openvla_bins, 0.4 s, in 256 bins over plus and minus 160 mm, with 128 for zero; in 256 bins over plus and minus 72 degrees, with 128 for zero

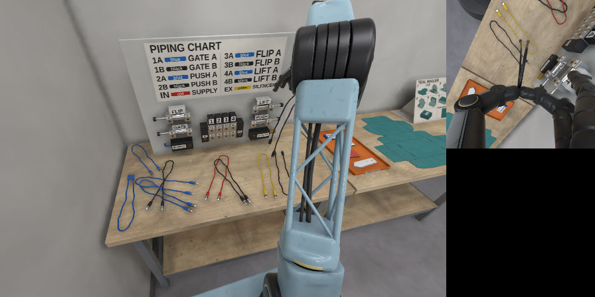R 327 -244 829, -3 75 66, -70 -48 52, 0, tips 0 -13 159, 30 94 176, 0 6 162, -30 94 176. Base. Head -16 40. Camera 749, 0 -77 -64

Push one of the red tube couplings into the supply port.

192 111 148 128 154 150 0 128 128 128 128 128 128 128 128 128 128 128 128 128 128 128 128 128
